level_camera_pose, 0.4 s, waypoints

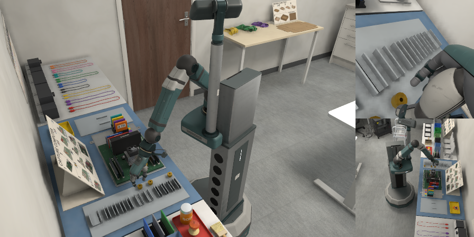R -187 1008 935, 0 100 0, -69 0 -72, 22, tips 15 21 125, 15 73 125, 6 44 74. Base. Camera 1064, 0 57 82, 100 1 0
R453752484500600500431500428022t500500500i500500500m500500500 B500500500

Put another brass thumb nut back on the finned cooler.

R453760484500600500431500428023t500499500m500500499
